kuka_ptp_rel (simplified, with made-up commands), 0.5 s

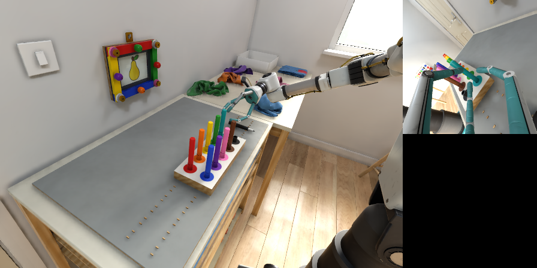R joints 10 71 -37 73 -22 70 -133, 488 -355 122, 29 90 -32, 14 -37 -92, 38, tips 0 -25 200, 22 13 200, -22 13 200. Torso joints 368. Base. Camera 234 390 529, 37 -75 -56, -86 -50 9

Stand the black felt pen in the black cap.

PTP_REL {A1 5.67, A2 6.56, A3 -4.46, A4 4.25, A5 -12.10, A6 -8.09, A7 21.28}
GRIP(38.5)
